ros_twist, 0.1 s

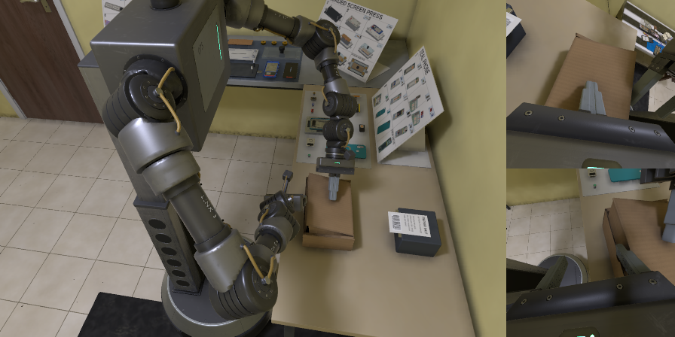R 329 -10 89, 9 71 -70, 99 1 14, 90. L 468 6 103, 1 -71 -71, -98 -13 12, 0. Base. Camera 376 -703 981, -15 67 -73, 99 16 -5

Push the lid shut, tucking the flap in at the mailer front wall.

right_twist: {linear: {x: -0.005, y: 0.001, z: -0.001}, angular: {x: 0.00, y: 0.00, z: 0.00}}
right_gripper: {position: 0.090}
left_twist: {linear: {x: 0.000, y: 0.000, z: 0.000}, angular: {x: 0.00, y: 0.00, z: 0.00}}
left_gripper: {position: 0.000}
cmd_vel: {linear: {x: 0.000, y: 0.000}, angular: {z: 0.00}}
